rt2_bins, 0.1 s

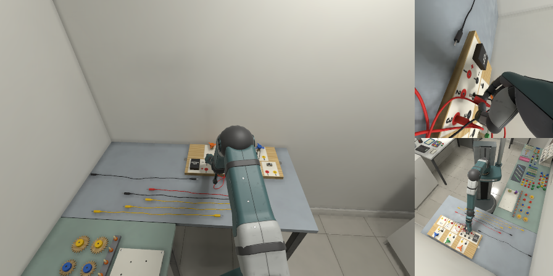R 710 -192 63, 32 -61 -73, 89 46 0, 0, tips 18 35 106, 19 56 108, 7 45 62. Base. Camera 19 141 873, 72 -29 -63, -37 -93 0

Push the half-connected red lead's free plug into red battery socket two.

0 128 128 128 128 128 128 255 128 128 128 128 128 128 128 128 128 128 128 128
